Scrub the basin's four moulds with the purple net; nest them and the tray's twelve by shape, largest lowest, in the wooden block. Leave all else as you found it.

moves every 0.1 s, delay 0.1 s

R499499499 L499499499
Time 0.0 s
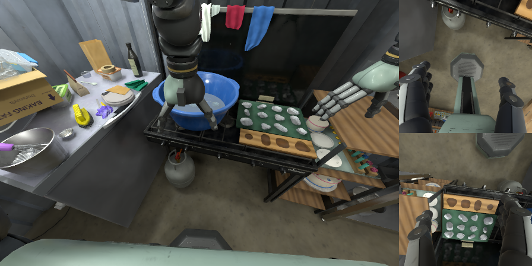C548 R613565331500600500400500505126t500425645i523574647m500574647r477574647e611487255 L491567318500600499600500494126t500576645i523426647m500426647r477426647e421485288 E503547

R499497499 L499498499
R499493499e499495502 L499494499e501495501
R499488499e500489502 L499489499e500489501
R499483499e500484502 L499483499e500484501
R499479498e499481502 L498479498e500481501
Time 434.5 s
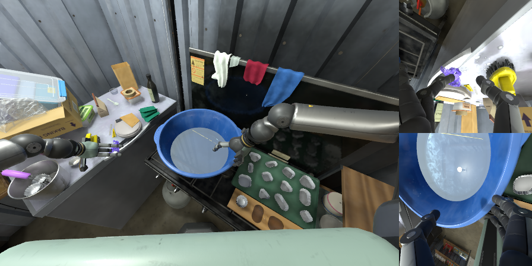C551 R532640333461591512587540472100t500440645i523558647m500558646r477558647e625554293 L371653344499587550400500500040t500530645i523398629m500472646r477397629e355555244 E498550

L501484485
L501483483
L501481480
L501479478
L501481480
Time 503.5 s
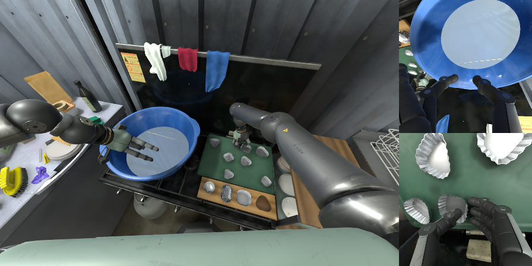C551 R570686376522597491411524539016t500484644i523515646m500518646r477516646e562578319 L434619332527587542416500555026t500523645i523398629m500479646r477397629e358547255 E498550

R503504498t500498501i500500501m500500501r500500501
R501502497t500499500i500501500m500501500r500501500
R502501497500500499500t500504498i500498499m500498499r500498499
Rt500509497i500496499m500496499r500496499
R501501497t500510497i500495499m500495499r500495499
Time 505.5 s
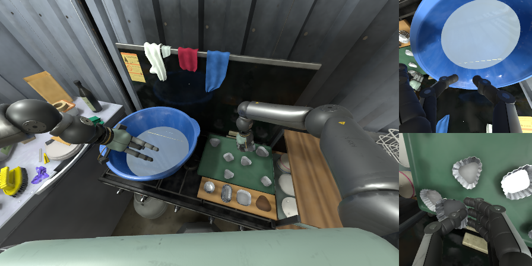C551 R571674364527596505404527496000t500494642i523506645m500510646r477507645e591568315 L434619332527587542416500555026t500523645i523398629m500479646r477397629e358547255 E498550

R498500459502456499500
R498501457502455499500
R498500458502454499500t500506497m500492497r500497499e540490472
R499500458503454500500e541490466
R499500459503455500500
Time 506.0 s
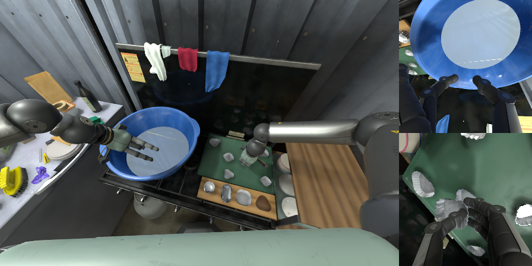C551 R570674344514595529439531427000t500494642i523506645m500510646r477507645e615563302 L434619332527587542416500555026t500523645i523398629m500479646r477397629e357547256 E498550

R500500459503455499500
R500499462503456499500
R500499463503456499500
R499500463503455500500
R499500462503455500500e522504450
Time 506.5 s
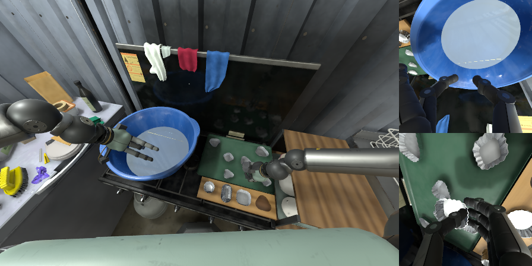C551 R569674323488593535512537408000t500495642i523506645m500510646r477506645e634561279 L434619332527587542416500555026t500523645i523398629m500479646r477397629e357547256 E498550

R499499462504454499500e518505452
R500499462504453499500e512501462
R499499463504453500500e507498473
R499500465503456499500e505498482
R499500469503462499500e503497491
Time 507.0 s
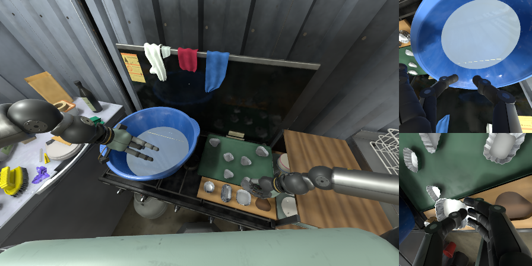C551 R568675301464591518580541456000t500495642i523506645m500510646r477506645e643561255 L434619333527587542416500555026t500523645i523398629m500479646r477397629e357547257 E498550

R499499478502474500500e501498496
R500499491501488500500
Ri500499500m500491496
hold
hold
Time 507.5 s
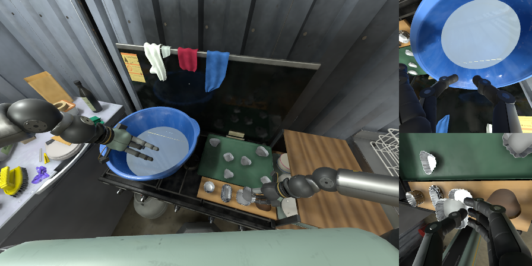C551 R568674296460591510588541477000t500494642i523506645m500510646r477506645e644560254 L434619333527587542416500555026t500523645i523398629m500479646r477397629e357547256 E498550

hold
hold
R499499500
hold
R499500500
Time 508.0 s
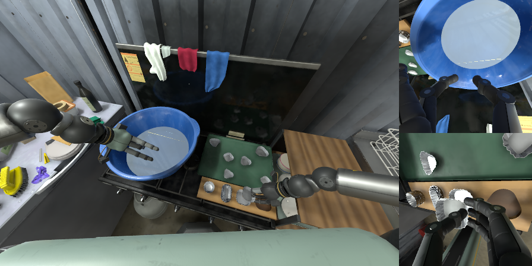C551 R568674296460591510588541477000t500494642i523506645m500510646r477506645e644560254 L434618333527587542416500555026t500523645i523398629m500479646r477397629e357547256 E498550

hold
Rt500507497r500498500
R499500499499500499500
R497505500498497494500
R494511502498495489500
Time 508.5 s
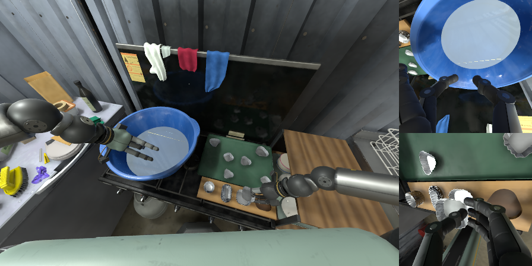C551 R567675296462592509589539477000t500495642i523506645m500510646r477506646e643561255 L434618333527587542416500555026t500523645i523398629m500479646r477397629e357547256 E498550

R494513502498495489500
R496512501499497492500
R499511500m500490495r500497499
R500510498
R500506498500500500500
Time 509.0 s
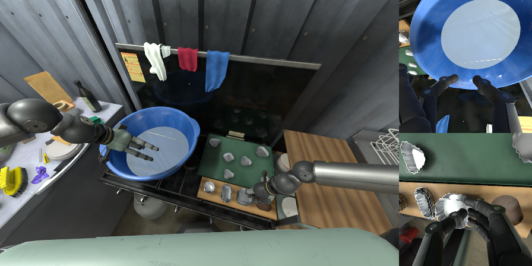C551 R566682297474597505595526482000t500495642i523506645m500509646r477506646e638566269 L434619332527587542416500555026t500523645i523398629m500479646r477397629e357547256 E498550

hold
hold
hold
Rt500505498i500499500m500493497r500498499
Rt500501499m500498499r500499500
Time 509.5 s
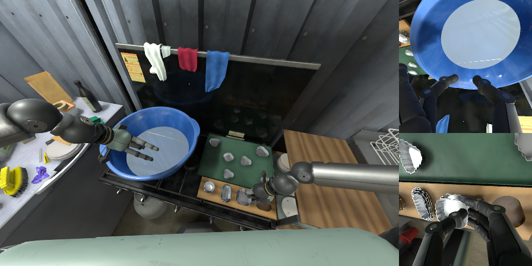C551 R566683297474597505595526482000t500495642i523506645m500510646r477506646e638566269 L434619333527587542416500555026t500523645i523398629m500479646r477397629e357547256 E498550

Rt500499500i500501500m500501500r500501500
hold
Rt500499500i500501500m500501500r500501500
Rt500499500i500502500r500501500
Rt500497500i500504500m500503500r500504500
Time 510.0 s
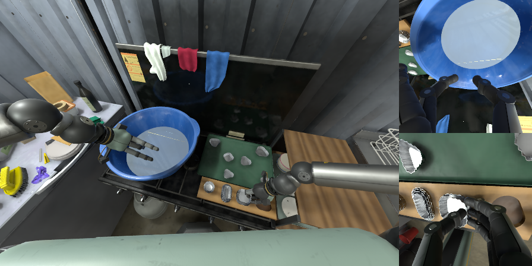C551 R566683297474597505595526482002t500492643i523507645m500512646r477508646e638566269 L434619333527587542416500555026t500523645i523398629m500479646r477397629e357547256 E498550

Rt500492500i500506500m500506499r500507500
Rt500492501i500506501m500505500
Rt500493502i500505501m500503501r500505501
R500498499m500500501
R501490501
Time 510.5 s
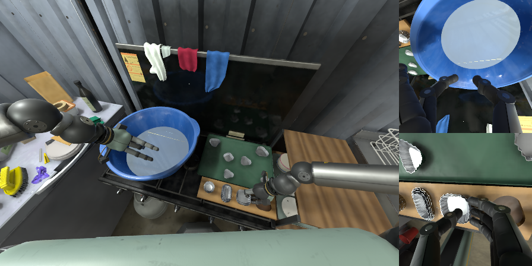C551 R566683297474597505595526482015t500485644i523514646m500517646r477515646e638566269 L434619333527587542416500555026t500523645i523398629m500479646r477397629e357547256 E498550

R502482505500501500500t500496501i500504501m500501500r500503500
R503479512500508500500t500493500i500507500m500505500r500506500
R506480518500518500500t500490500i500509500m500508500r500509500
R508487524499531500500i500507500m500507500
R510493529499541500500t500495500
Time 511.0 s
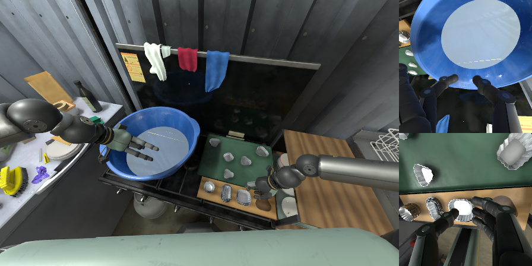C551 R568674303476597510590526465028t500477645i523522646m500522647r477522647e640563266 L434619333527587542416500555026t500523645i523398629m500479646r477397629e357547256 E498550

R510497531500544500500
R511498532500545500500r500501500
R511498532500546500500
R510497532500545499500e488502526
R510497532500545499500e485502530
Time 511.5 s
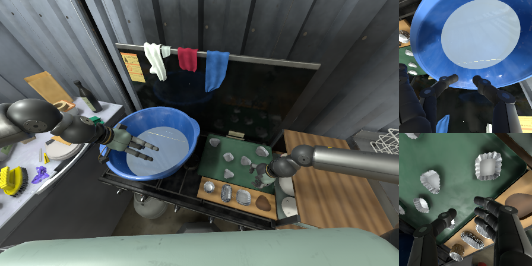C551 R574673322492597524527525407034t500473645i523525646m500525647r477525647e637564273 L434619333527587542416500555026t500523645i523398629m500479646r477397629e357547256 E498550

R510497533500546500500e482502532
R510498532500545500500
R511497533500546500500
R511497532500545500500
R510498532500545499500
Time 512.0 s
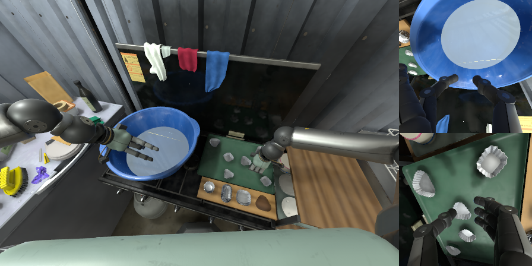C551 R581671340512597522449525418034t500473645i523525646m500525647r477525647e627566289 L434619332527587542416500555026t500523645i523398629m500479646r477397629e357547256 E498550

R510498533500545499500
R511497534500545500500e470503530
R511497533500545500500e468501529
R511496533500546500500e463497531
R512497533500545500500e459493532
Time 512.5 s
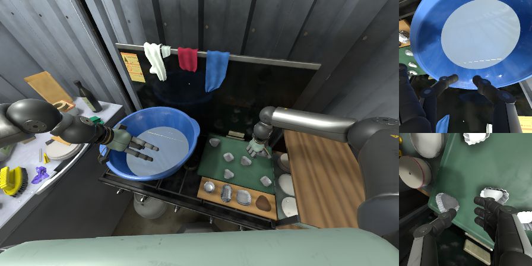C551 R586671358523597504404524484034t500473645i523525646m500525647r477525647e610567305 L434619332527587542416500555026t500523645i523398629m500479646r477397629e357547256 E498550

R513496534501544499500e457499528
R512496531500540499500e455507522
R510497524500534500500e455506520
R507498514501519500500e470502514
R503498505501506499500e487501504
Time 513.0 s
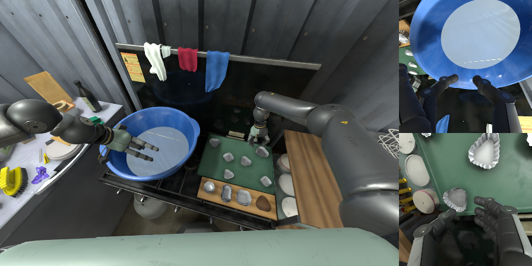C551 R591670371521597489414524544034t500473645i523525646m500525647r477525647e590567315 L434619332527587542416500555026t500523645i523398629m500479646r477397629e358547255 E498550

hold
R501499498
R501500498t500502500i500498500m500498500r500498500
R502507498500501500500t500505500i500495500m500495500r500495500
R504513498500502500500m500495500r500495500e490506501
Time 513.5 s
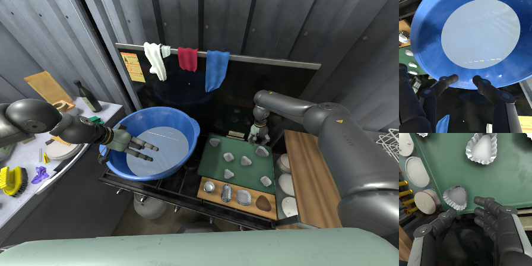C551 R591670372522597489414524545032t500474645i523524646m500524647r477524647e590567316 L434618332527587542416500555026t500523645i523398629m500479646r477397629e357547256 E498550

R505515498500502500500t500505500i500495500m500495500r500495500e488507502
R505515499501502500500t500502500i500499500m500499500r500499500
R506516498501503500500t500506498i500497499m500497499r500497499
R505516498t500501500i500500501m500499500r500499500
R505515498500502500500t500504499i500498499m500497499r500498499
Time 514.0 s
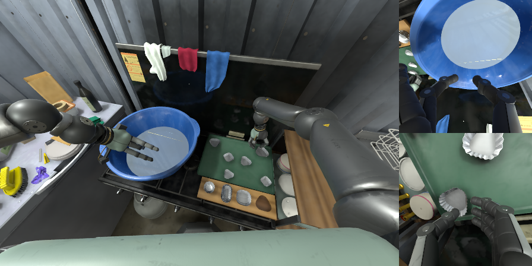C551 R594679371521597488417524550020t500480644i523518646m500519646r477519646e586572316 L434619332527587542416500555026t500523645i523398629m500479646r477397629e357547256 E498550

R504514498t500499501i500500501m500500501r500500501
R503511498t500502500i500498500m500499500r500499500
R502510496t500500501
R503509496i500499500
R503508497t500503499i500498499m500497499r500498499
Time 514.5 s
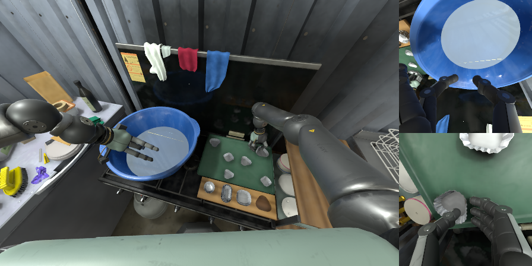C551 R595686371521597487417524551018t500482645i523517647m500517646r477518646e580578316 L434619332527587542416500555026t500523645i523398629m500479646r477397629e358547256 E498550

R502505498500500499500t500501500i500498500m500499500r500499500
R500502498499500498500t500502500i500499500
R500500497499500498500t500506498i500497499m500498499r500498499
R499500497499500498500t500501500i500500501m500499500r500500501
R501500497499500498500t500501500i500499500r500500501
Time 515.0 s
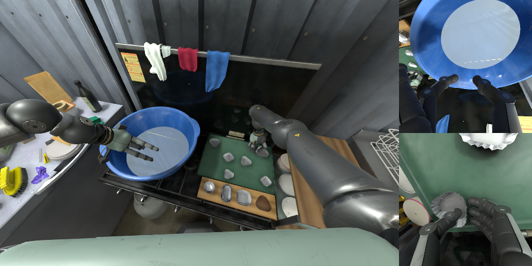C551 R596688371523596486418527550012t500485644i523514646m500515646r477516646e573583316 L434619332527587542416500555026t500523645i523398629m500479646r477397629e358547256 E498550

R500500498t500504499i500498500m500498500r500498500
R500500497500500499500t500498501i500502501m500500501r500500501
R501500497
hold
Rt500501501i500500501m500499501r500499501
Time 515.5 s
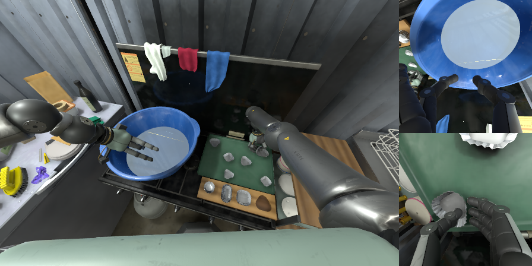C551 R596689371525596485418529550012t500485645i523513646m500514646r477514646e567586316 L434619332527587542416500555026t500523645i523398629m500479646r477397629e358547256 E498550

Rt500504500i500496500m500496500r500496500
Rt500505500m500496500r500495500
Rt500505500i500495500m500495500r500495500
Rt500505500i500496500m500496500r500495500
Rt500505500i500496500m500496500r500495500
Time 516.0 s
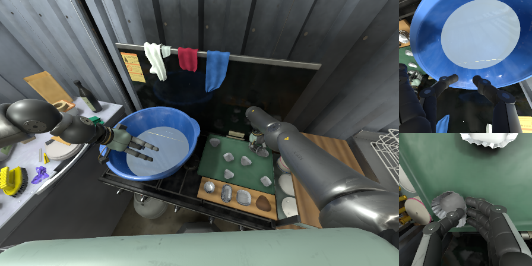C551 R596689371525596485418529550002t500489645i523508646m500509646r477508647e567586316 L434619332527587542416500555026t500523645i523398629m500479646r477397629e358547256 E498550

R501497496t500501500i500501500m500501500r500499500
R501490496t500505497i500499499m500498499r500499499e514488504
R501481496500500500500t500509495i500497498m500495498r500497498e530474506
R499472492t500511494i500495498m500493497r500495497e542465505
R497471484499501500500i500495498m500493497e542467499
